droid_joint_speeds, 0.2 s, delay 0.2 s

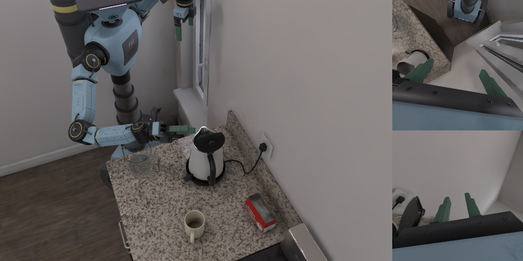R joints 40 58 -19 91 -34 -4 -141, 622 -457 1303, 91 11 40, -28 -56 78, 35. L joints 144 -15 -131 33 -19 111 -138, 420 -37 1396, 0 0 -100, 0 100 0, 110. Torso joints 334. Camera 948 -1164 2250, -25 58 -77, 92 39 0

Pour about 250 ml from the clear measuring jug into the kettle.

[-0.20, -0.19, 0.12, 0.38, 0.09, -0.85, 0.07, 0.69, 0.00, 0.00, 0.00, 0.00, 0.00, 0.00, 0.00, 0.00, 0.000]
